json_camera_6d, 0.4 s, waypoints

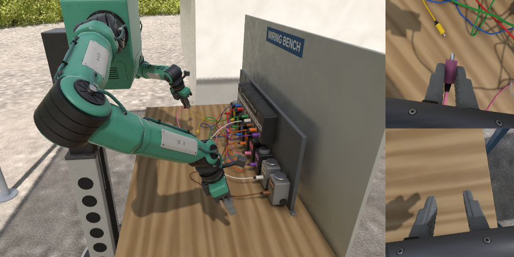R 114 232 847, 44 80 42, 8 43 -90, 36. L -31 -122 1491, 32 68 66, 69 31 -65, 14. Base. Camera 755, -2 -90 -44
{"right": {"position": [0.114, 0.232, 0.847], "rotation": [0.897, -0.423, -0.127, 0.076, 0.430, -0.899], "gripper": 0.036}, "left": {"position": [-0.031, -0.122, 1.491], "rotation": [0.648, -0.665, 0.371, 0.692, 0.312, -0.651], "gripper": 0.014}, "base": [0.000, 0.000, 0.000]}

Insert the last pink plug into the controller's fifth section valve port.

{"right": {"position": [0.114, 0.233, 0.847], "rotation": [0.897, -0.423, -0.127, 0.076, 0.431, -0.899], "gripper": 0.036}, "left": {"position": [0.083, -0.114, 1.430], "rotation": [0.868, -0.495, 0.030, 0.268, 0.418, -0.868], "gripper": 0.000}, "base": [0.000, 0.000, 0.000]}
